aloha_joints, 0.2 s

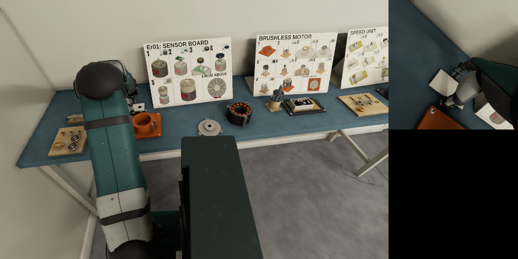R joints 78 39 90 14 5, 219 -638 15, 6 1 -100, 14 -99 0, 67, tips 15 6 125, 23 87 125, 6 88 125. Torso joints 490. Base. Head -92 48. Camera -63 94 641, -2 -67 -74, -100 4 0
[1.354, 0.676, 1.573, 0.243, 0.091, 0.69, 0.015, 0.006, 0.125, 0.023, 0.087, 0.125, 0.006, 0.088, 0.125, 0.490, 0.000, 0.000, 0.000, -1.607, 0.836]

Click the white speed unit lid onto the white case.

[1.356, 0.674, 1.576, 0.241, 0.090, 0.69, 0.015, 0.006, 0.125, 0.023, 0.087, 0.125, 0.007, 0.088, 0.125, 0.490, 0.000, 0.000, 0.000, -1.605, 0.837]
